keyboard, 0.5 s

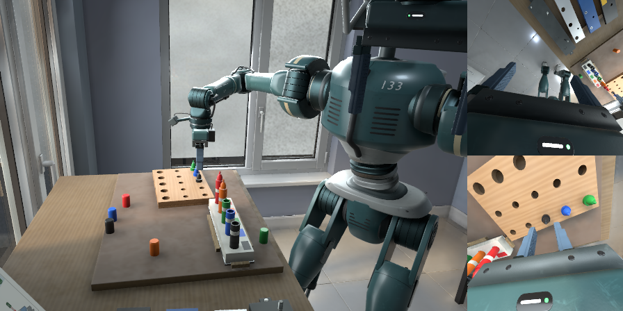R -89 409 1059, 0 100 0, -8 0 100, 35. L 206 86 417, 0 100 0, -71 0 70, 110. Base. Camera 509, 1 34 94, 100 -4 0

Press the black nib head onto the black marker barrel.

R> a1 f11 w2
